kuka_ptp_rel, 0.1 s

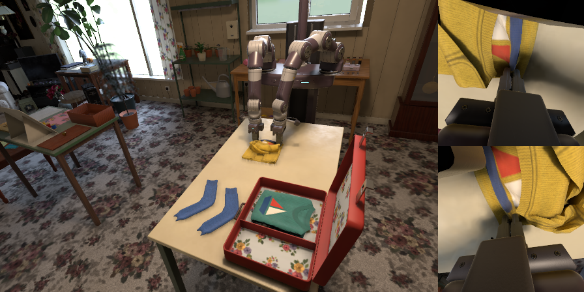R joints -9 61 14 90 0 15 -82, 463 -126 20, 0 0 -100, 100 0 0, 7. L joints -25 57 26 74 -1 23 -64, 453 7 21, 1 0 -100, -100 1 -1, 6. Torso joints 747. Base. Camera 1585 287 770, -73 -43 -54, -44 89 -11

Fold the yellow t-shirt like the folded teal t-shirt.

R: PTP_REL {A1 0.01, A2 -0.65, A3 -0.15, A4 0.29, A5 -0.03, A6 0.51, A7 0.02}
R: GRIP(6.5)
L: PTP_REL {A1 0.35, A2 -0.19, A3 -0.40, A4 -0.12, A5 0.81, A6 1.04, A7 -1.12}
L: GRIP(5.5)
